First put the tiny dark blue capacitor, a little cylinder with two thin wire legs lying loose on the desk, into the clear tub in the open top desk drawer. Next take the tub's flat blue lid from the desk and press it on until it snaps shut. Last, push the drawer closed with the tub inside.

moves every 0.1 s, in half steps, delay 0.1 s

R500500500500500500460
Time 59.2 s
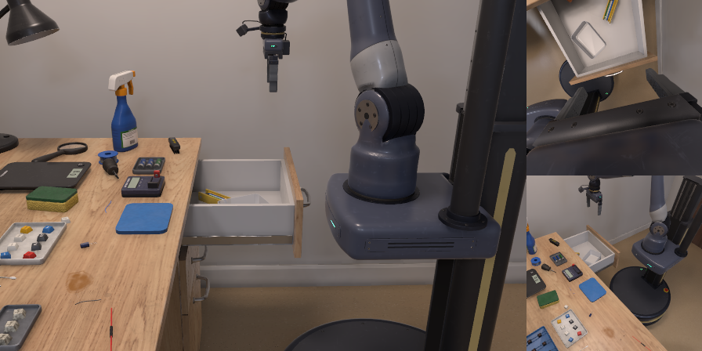C522 R504582609500600499497501600110e544488543

R490502483500498500460
R472506457500496500460
R455512436500494500460
R447516423500492500460
R442516415500492500460
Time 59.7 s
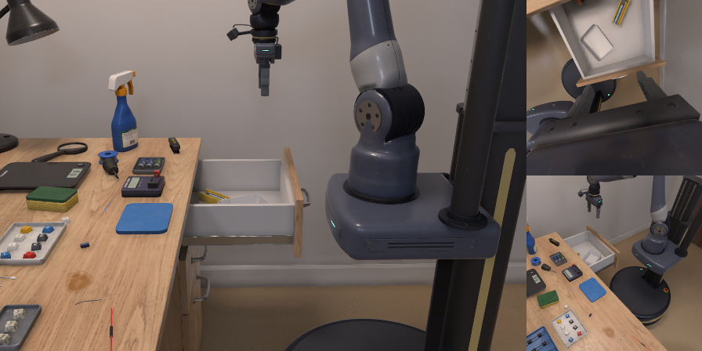C522 R497584599500600499494501600075e543487539

R439516412500490502500
R439516412500490502500
R437516410498490500500
R437516412498492500500
R439518414500492502500
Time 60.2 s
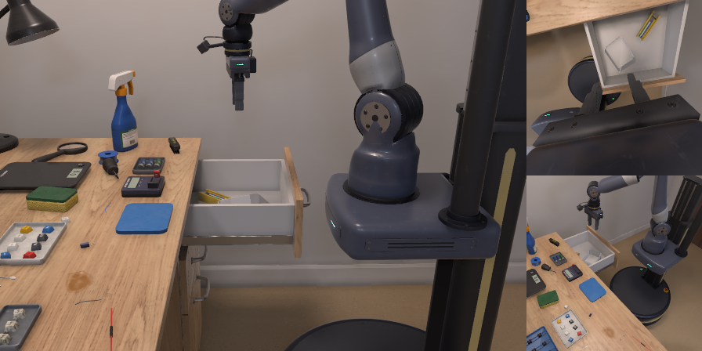C522 R481589575501600499485501599044e539486532

R439518410500490502500
R439518412498490500500
R439516414498492500500
R437516412498492500500
R437516410500490502500
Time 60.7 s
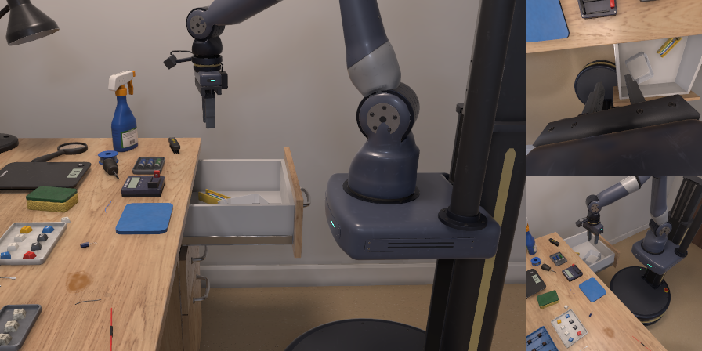C522 R464594551501600500477500597040e531488526

R440516416500490502500
R439516414498490500500
R437516412498492500500
R439516414498492502500
R439516414498490502500
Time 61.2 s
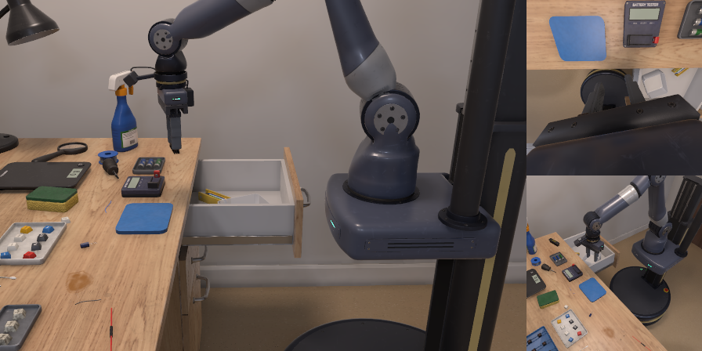C522 R447598527501600500469500595040e519492519

R439516412500490500500
R439516414500492500500
R439516412498492502500
R439516414498490502500
R439516414500490500500
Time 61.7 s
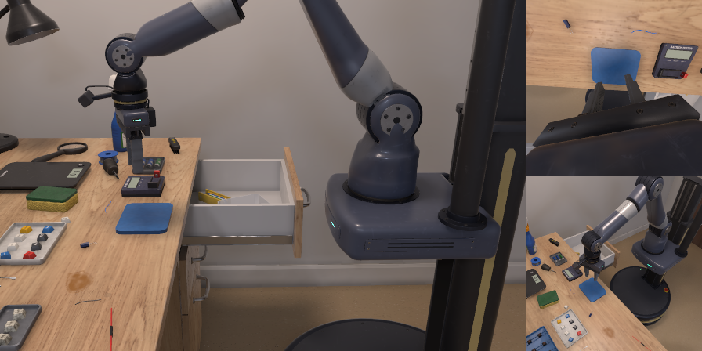C522 R428604501500600500459500591040e503503507

R442516415500492500500
R442522415498492502500
R447530423498492502500
R457540435500492500500
R467546454500492500500
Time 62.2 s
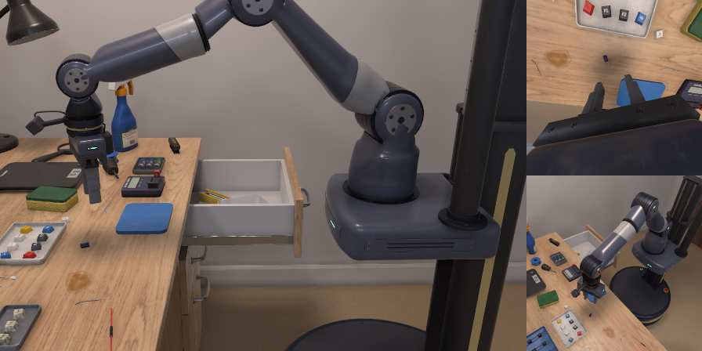C522 R414612479501600500453500588040e490519496

R478548471498494502500
R490544485498496502500
R497530494
hold
hold
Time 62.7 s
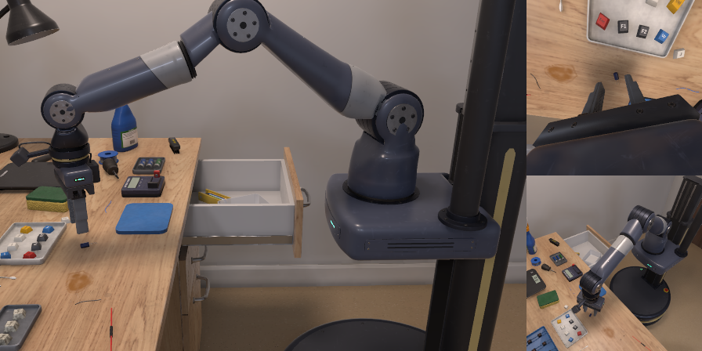C522 R410622475500600500450500586040e485526494

hold
R502498502
R503502504500500500484
R505516505500502500500
R505532507500506500500
R505538507500508500500
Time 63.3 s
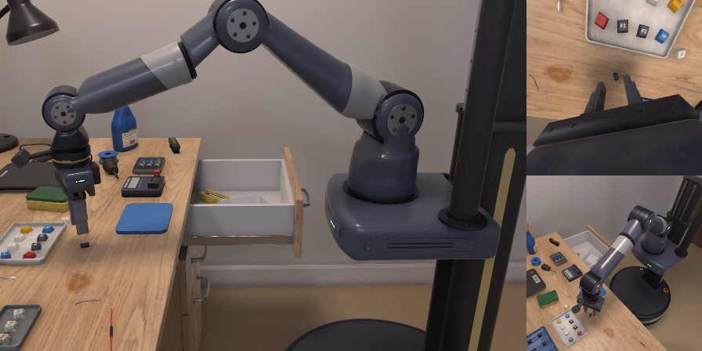C522 R411623475500600500450500587030e485527494

R505534505500506500500
R505528503500504500500
R502522502
R500514502
hold
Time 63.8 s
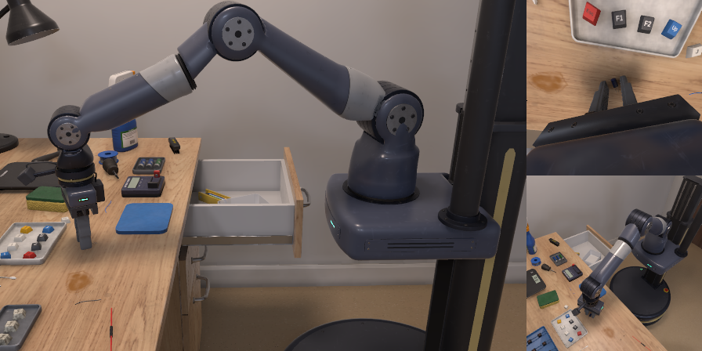C522 R411632476500600500454500589024e483530493

hold
R502498500500500500484
hold
hold
hold
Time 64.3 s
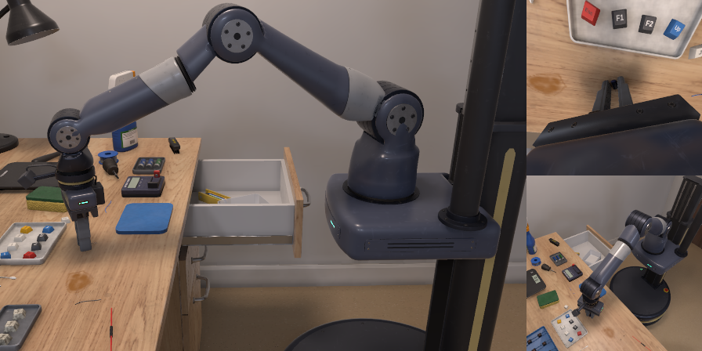C522 R411633476500600500454500589010e483531493

R502498502500500502497
hold
hold
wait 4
R503498504
hold
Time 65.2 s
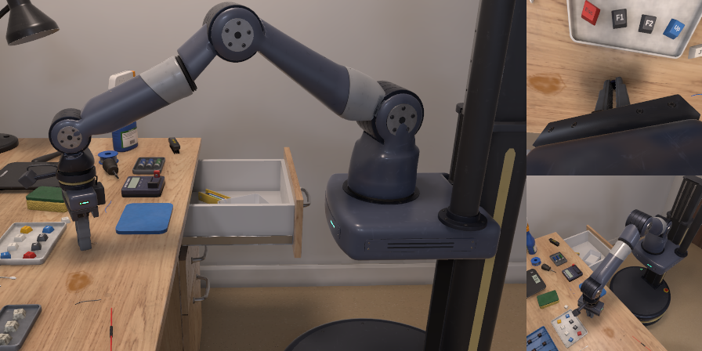C522 R411633476500600500454499589009e483531493

hold
R502492502
R507466507
R513442518
R528440545
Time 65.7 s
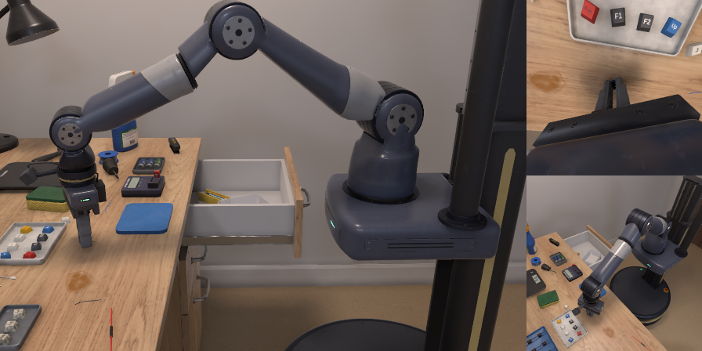C522 R412628477500600500454499589009e486526495

R548454568
R558472585
R561490590500500498500
R564498594
R563498592
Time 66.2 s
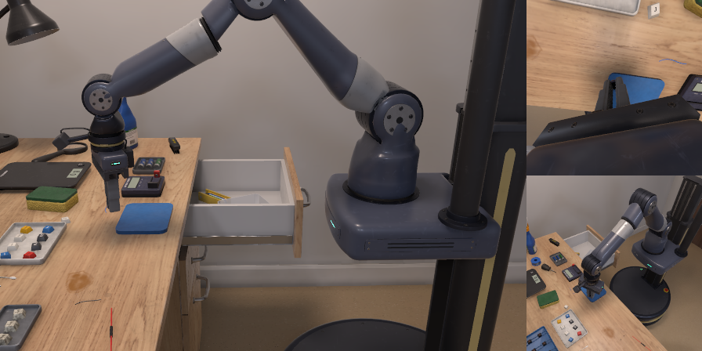C522 R426620497500600500454500589009e496510506

R565498592
R566500594
R564500594
R563498592
R563498592
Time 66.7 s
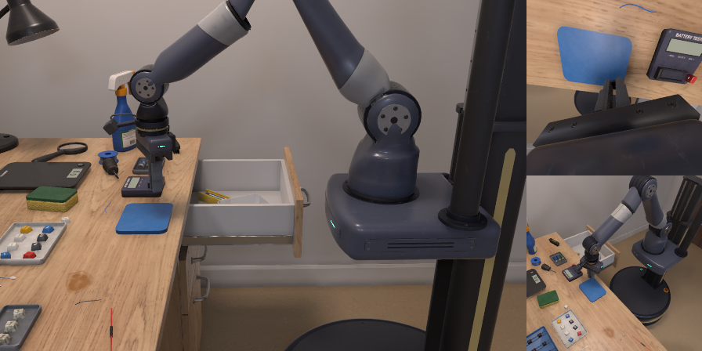C522 R441620520500600500454500589009e503503516

R563500592500502500500
R563500592
R561498592
R563498592
R563500592
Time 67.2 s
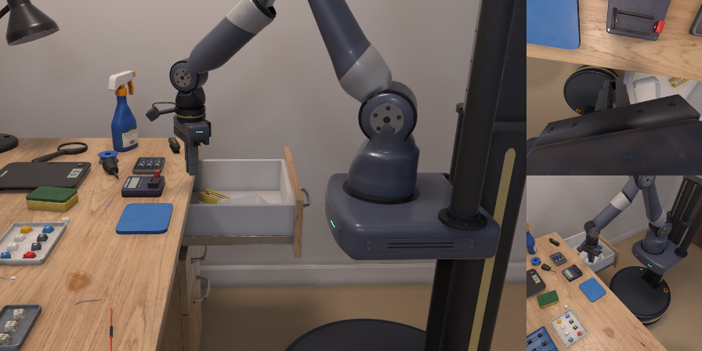C522 R460620548499600499455501589009e514497531

R563506592
R561514592502502498500
R559526587
R555542579
R546562568
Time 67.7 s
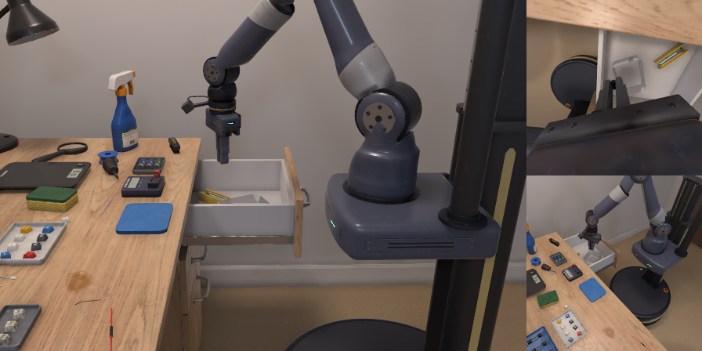C522 R476624572500600499456501590009e519498544

R533574552
R523578535
R513570518
R505560507
R502546502
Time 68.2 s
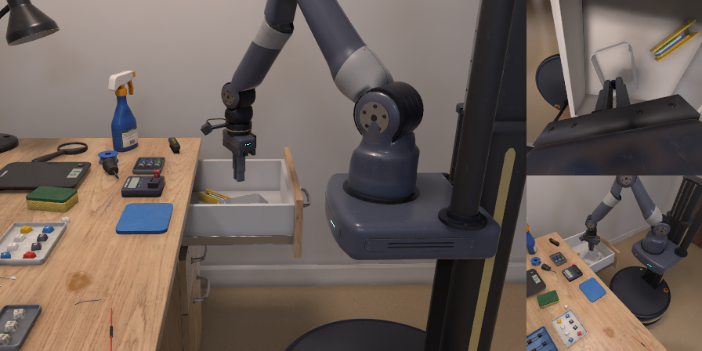C522 R483643582500600499456501590009e512510557

R500526500
R500508500
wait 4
R500498498
hold
hold
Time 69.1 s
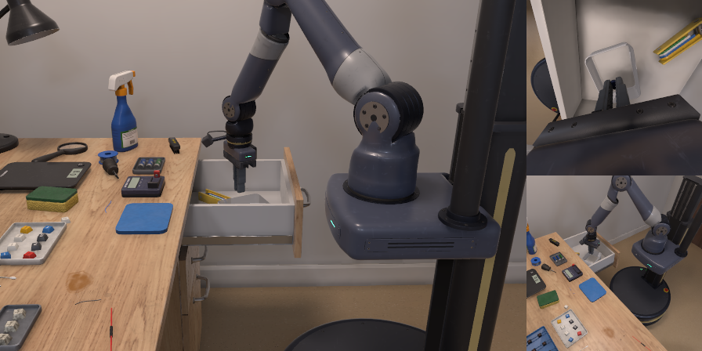C522 R483648582500600500456500590009e510512558

R502500498
hold
R500504500
R500526500
R502550500
R502564500
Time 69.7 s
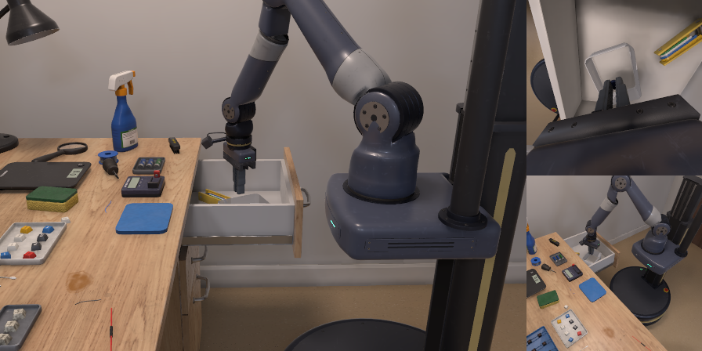C522 R483652582500600500456501590009e507517560

R500568500
R500562500
R500552498
R500542500
R502530500
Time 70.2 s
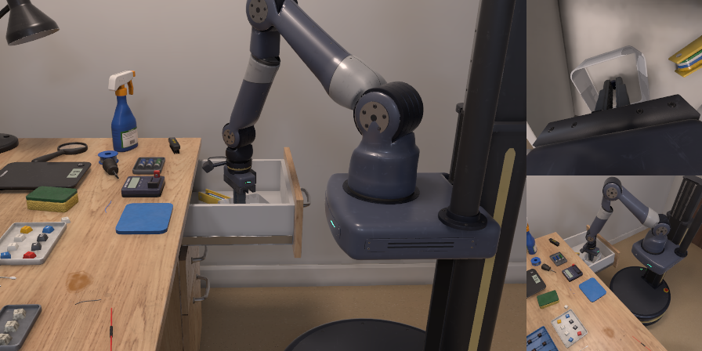C522 R483668582500600500456501590009e502527565

R502516500
R500506500500502502515
R500502500
R502500500500500500500
hold
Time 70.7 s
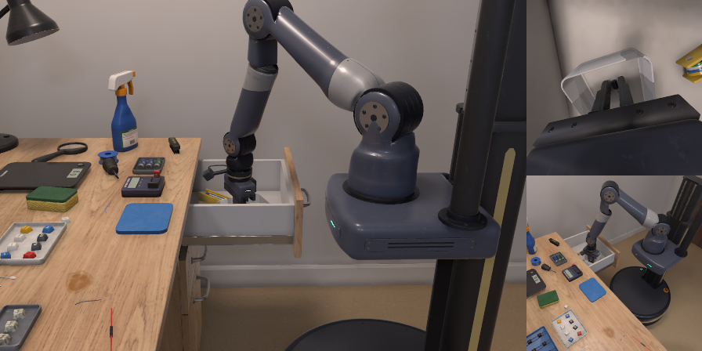C522 R483672582500600500457500590021e501531567

hold
hold
R500466498
R502432498
R502408500502494500500
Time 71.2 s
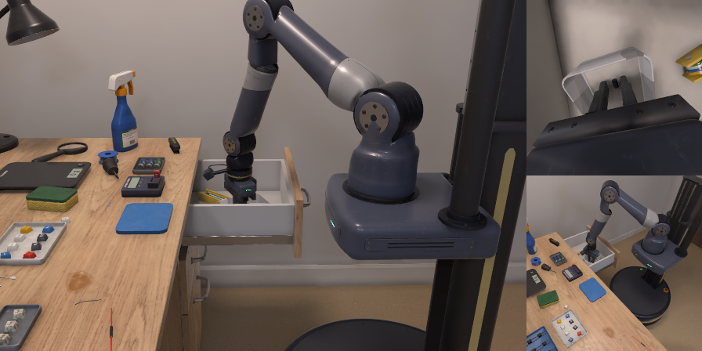C522 R483670582500600500456500590024e501529566

R502396500500488500540
R502392498500480500540
R502388498500472500540
R497392490500468498540
R491398481500470498540
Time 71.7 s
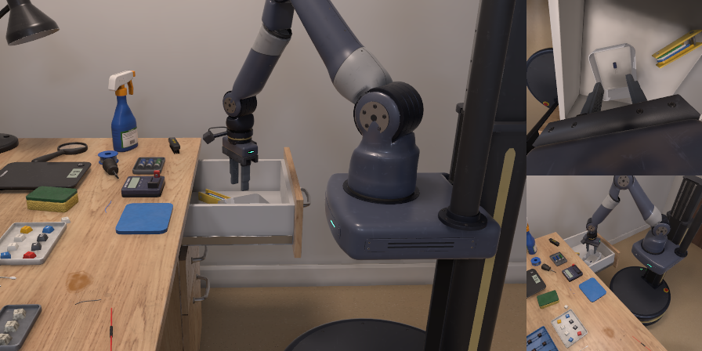C522 R483642582500600500444499583048e513508555

R476410459500470500540
R461428437500468500540
R450454420500468500535
R443470413500468500500
R441484409498470500500
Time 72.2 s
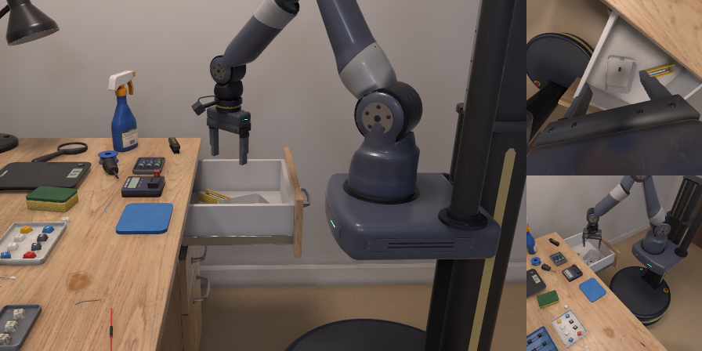C522 R475621569500600501422500562093e520496539

R441492409498470500500
R440498405500468500500
R440500405500468500500
R440500405498468500500
R440498405498468502500
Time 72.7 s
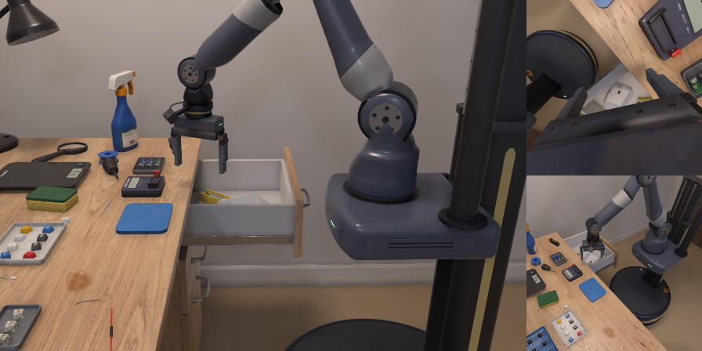C522 R459618544500600501407500537110e514496527

R443500409498470500500
R441500407500470500500
R443502411500470500500
R448504418498472502500
R458512433498480502500
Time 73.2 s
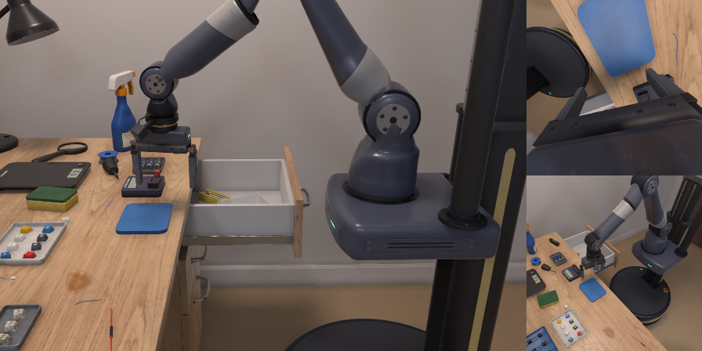C522 R442619517501600501400500506110e503503514

R466522446498486500500
R477530465
R487530482500498500500
R497520492500500502500
hold
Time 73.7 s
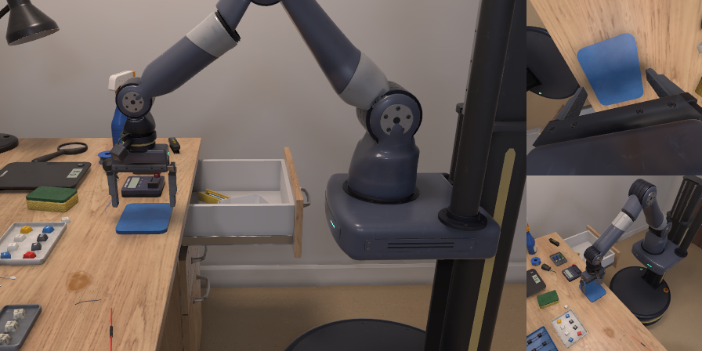C522 R435625506501600500400501497110e497508509

hold
hold
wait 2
R503498504
hold
hold
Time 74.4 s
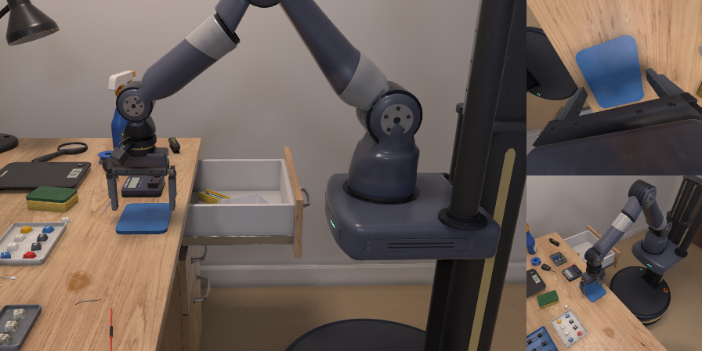C522 R435626506500600500400500497110e497509509

hold
R502500502
R502506502
R502510502
R502510502
R502510502
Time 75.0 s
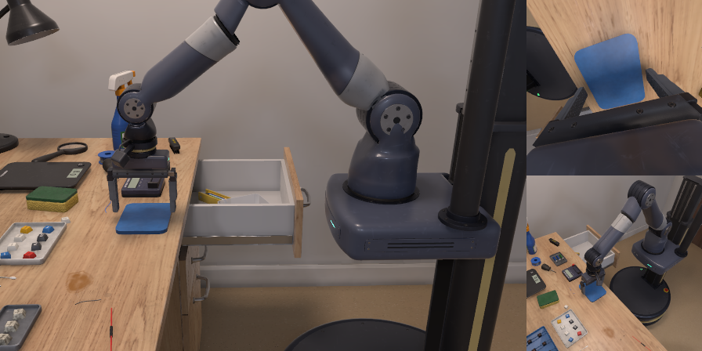C522 R435628506500600500400500497110e496509509

R502510502
R502510502
R502510502
R502510502
R500510500
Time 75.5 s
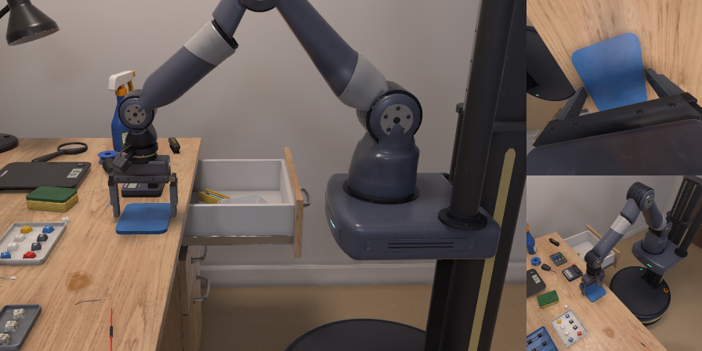C522 R435631507500600500400500497110e495511509

R500508500
hold
R502502502
R502500502500500500484
hold
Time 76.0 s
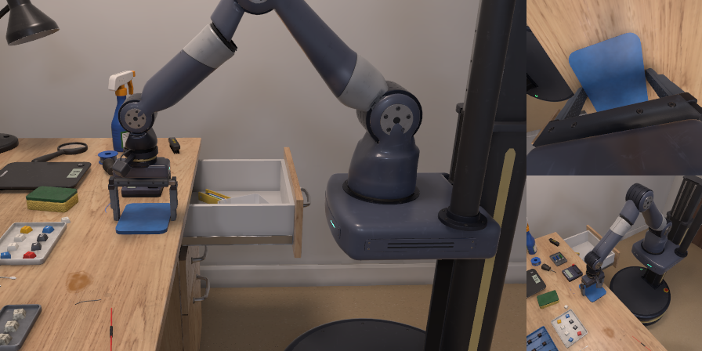C522 R435633507500600500400500497110e494512509

hold
hold
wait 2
R505468505
R512438516500504500500
R530434542500514500500
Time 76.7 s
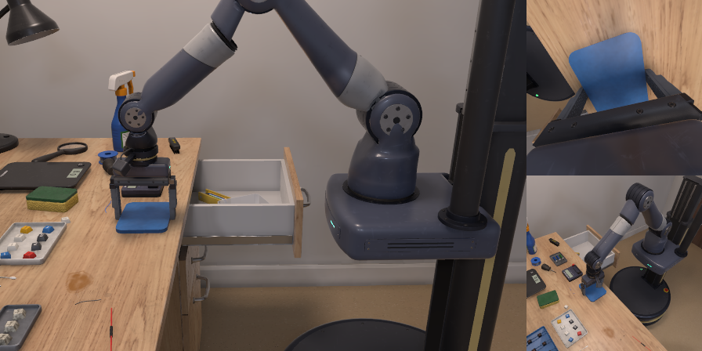C522 R435628507500600500400500498105e498508510

R546450568500526500500
R559470587500532500500
R561490590500532498500
R563500592500530498500
R566500594500532500500
